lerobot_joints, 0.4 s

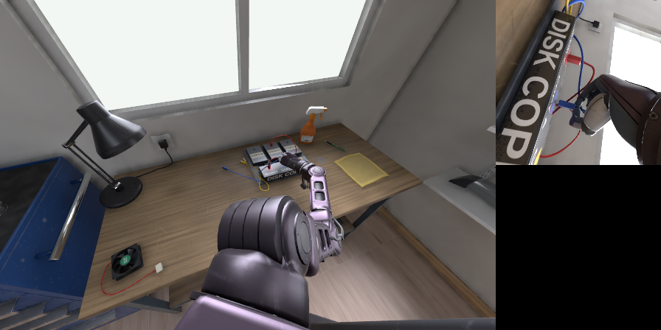R joints -32 19 87 69 112 -46 -149, 43 -695 80, 18 -90 -40, 97 9 24, 0, tips 13 28 90, 17 41 91, 6 38 53, -8 35 47, -18 35 43. Torso joints 711. Base. Head -75 46. Camera 69 -80 634, 18 -67 -72, -97 -25 0
{"j1.pos": -31.5, "j2.pos": 19.2, "j3.pos": 86.6, "j4.pos": 68.8, "j5.pos": 111.8, "j6.pos": -46.2, "j7.pos": -149.2, "grip.pos": 0, "thumb_x.pos": 13.4, "thumb_y.pos": 27.8, "thumb_z.pos": 90.5, "index_x.pos": 16.5, "index_y.pos": 40.8, "index_z.pos": 91.0, "middle_x.pos": 5.8, "middle_y.pos": 37.8, "middle_z.pos": 52.9, "ring_x.pos": -8.1, "ring_y.pos": 35.3, "ring_z.pos": 47.4, "little_x.pos": -18.3, "little_y.pos": 34.9, "little_z.pos": 42.7, "t1.pos": 711.4, "forward.pos": 0.0, "left.pos": 0.0, "turn_left.pos": 0.0, "pan.pos": -75.3, "tilt.pos": 45.9}

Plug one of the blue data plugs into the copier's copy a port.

{"j1.pos": -30.9, "j2.pos": 19.1, "j3.pos": 86.6, "j4.pos": 67.9, "j5.pos": 111.8, "j6.pos": -46.6, "j7.pos": -150.4, "grip.pos": 0, "thumb_x.pos": 15.7, "thumb_y.pos": 38.9, "thumb_z.pos": 85.5, "index_x.pos": 18.3, "index_y.pos": 31.2, "index_z.pos": 84.8, "middle_x.pos": 5.8, "middle_y.pos": 37.8, "middle_z.pos": 52.8, "ring_x.pos": -8.2, "ring_y.pos": 34.7, "ring_z.pos": 47.7, "little_x.pos": -17.8, "little_y.pos": 34.2, "little_z.pos": 43.5, "t1.pos": 711.1, "forward.pos": 0.0, "left.pos": 0.0, "turn_left.pos": 0.0, "pan.pos": -75.3, "tilt.pos": 45.9}
